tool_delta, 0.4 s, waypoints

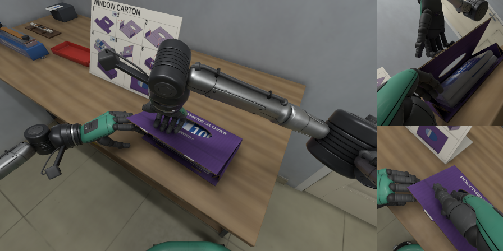R -87 349 247, -34 88 -33, 17 40 90, 0, tips 65 96 80, 23 80 105, 5 83 110, -13 79 106, -32 69 91. L -165 433 305, 64 73 24, -68 69 -25, 59, tips 15 -6 123, 21 -81 125, 4 -79 125, -12 -80 122, -27 -83 109. Base. Head 0 44. Camera 476, 0 78 63, 100 0 0

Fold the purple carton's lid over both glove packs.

R490501517501499501500t500500500i500500500m499502502r500500500l500499500 L446492445475500499493t500493501i501500500m500498500r500499500l500499500 B500500500
